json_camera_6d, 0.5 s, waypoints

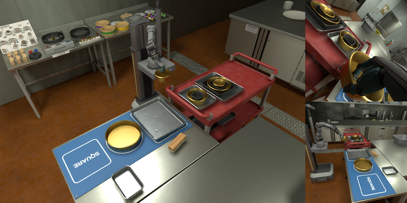R 73 -238 1753, 6 76 64, 59 49 -64, 0, tips 16 21 107, 18 35 97, 5 30 87. Base. Camera 1990, -5 -75 -66
{"arm": {"position": [0.073, -0.238, 1.753], "rotation": [0.804, -0.418, 0.423, 0.592, 0.492, -0.638], "gripper": 0.000, "thumb": [0.016, 0.021, 0.107], "index": [0.018, 0.035, 0.097], "middle": [0.005, 0.030, 0.087]}, "base": [0.000, 0.000, 0.000]}

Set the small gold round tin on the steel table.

{"arm": {"position": [0.073, -0.238, 1.752], "rotation": [0.803, -0.419, 0.423, 0.592, 0.491, -0.638], "gripper": 0.000, "thumb": [0.013, 0.038, 0.103], "index": [0.016, 0.031, 0.095], "middle": [0.005, 0.024, 0.080]}, "base": [0.043, -0.137, 0.001]}
